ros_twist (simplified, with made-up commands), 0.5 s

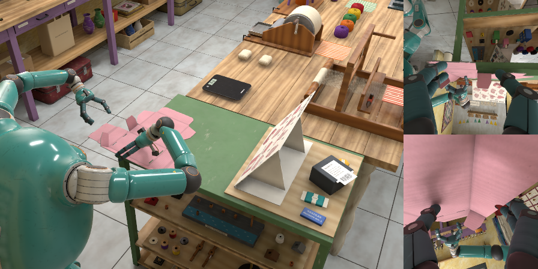R 440 7 884, -24 66 -71, -97 -10 23, 114, tips 0 -66 145, 12 65 146, -12 64 146. L 544 287 878, -7 -79 -61, 100 -7 -2, 88, tips 0 55 146, 12 -51 147, -12 -51 147. Base. Camera -493 -967 2057, 65 42 -63, 56 -83 2

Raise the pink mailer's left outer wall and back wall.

right_twist: {linear: {x: 0.000, y: 0.000, z: 0.000}, angular: {x: 0.00, y: 0.00, z: 0.00}}
right_gripper: {position: 0.114}
right_thumb: {thumb_x: 0.000, thumb_y: 0.000, thumb_z: 0.000}
right_index: {index_x: 0.000, index_y: 0.000, index_z: 0.000}
right_middle: {middle_x: 0.000, middle_y: 0.000, middle_z: 0.000}
left_twist: {linear: {x: 0.002, y: -0.011, z: -0.064}, angular: {x: 0.00, y: 0.00, z: 0.00}}
left_gripper: {position: 0.070}
left_thumb: {thumb_x: 0.000, thumb_y: -0.010, thumb_z: 0.001}
left_index: {index_x: 0.000, index_y: 0.010, index_z: 0.000}
left_middle: {middle_x: 0.000, middle_y: 0.010, middle_z: 0.000}
cmd_vel: {linear: {x: 0.000, y: 0.000}, angular: {z: 0.000}}
